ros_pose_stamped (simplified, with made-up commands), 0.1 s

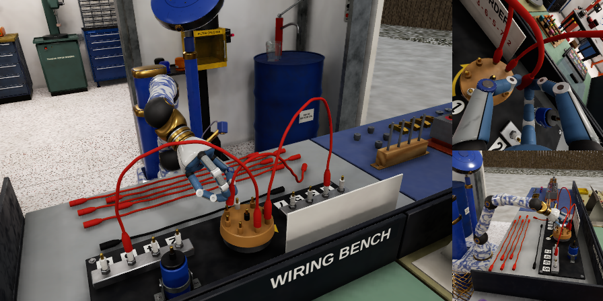R 694 -42 181, 77 32 -55, 45 -88 12, 8, tips 0 -18 145, 5 7 142, -6 7 143. Base. Camera 1258 -283 592, -82 36 -45, 42 91 -4
pose: {position: {x: 0.6944, y: -0.0422, z: 0.1806}, orientation: {x: -0.849, y: -0.233, z: -0.471, w: 0.056}}
gripper: {position: 0.0083}
thumb: {thumb_x: 0.0000, thumb_y: -0.0185, thumb_z: 0.1455}
index: {index_x: 0.0052, index_y: 0.0070, index_z: 0.1421}
middle: {middle_x: -0.0062, middle_y: 0.0068, middle_z: 0.1433}
base: {forward: 0.0000, left: 0.0000, turn_left: 0.000}

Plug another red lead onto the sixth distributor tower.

pose: {position: {x: 0.7088, y: -0.0373, z: 0.1676}, orientation: {x: -0.842, y: -0.215, z: -0.490, w: 0.062}}
gripper: {position: 0.0177}
thumb: {thumb_x: 0.0010, thumb_y: 0.0128, thumb_z: 0.1245}
index: {index_x: -0.0099, index_y: -0.0179, index_z: 0.1221}
middle: {middle_x: -0.0007, middle_y: -0.0161, middle_z: 0.1332}
base: {forward: 0.0001, left: 0.0000, turn_left: 0.000}
